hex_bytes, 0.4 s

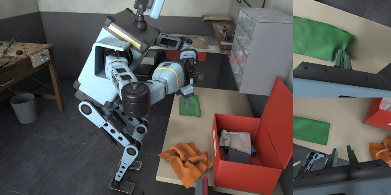R 198 539 903, 25 96 9, 29 2 -96, 30. L 280 656 1212, 13 98 -11, 16 9 98, 2. Base. Camera 672, 0 49 87, 100 0 0

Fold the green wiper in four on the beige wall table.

7D585B7EC81E80686FBA67ED7BA79D7DE80280BFFF800800800
